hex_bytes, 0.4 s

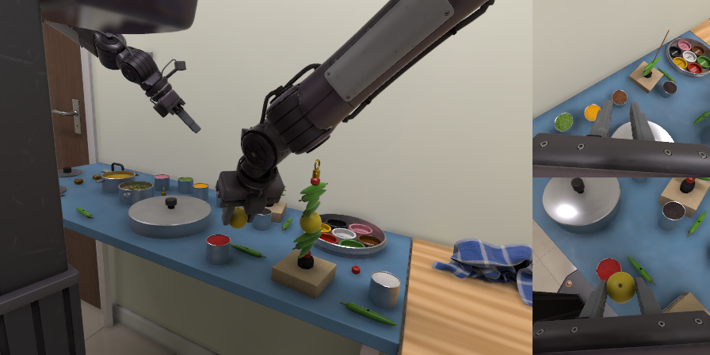R -38 252 590, -23 82 52, 92 0 40, 39. L -196 121 906, 63 72 29, 41 0 -91, 25. Base. Camera 1188, 2 27 96, 100 -7 0

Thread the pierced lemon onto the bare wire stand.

BF288469D800800800A877FF8047FC800800800C63800800800
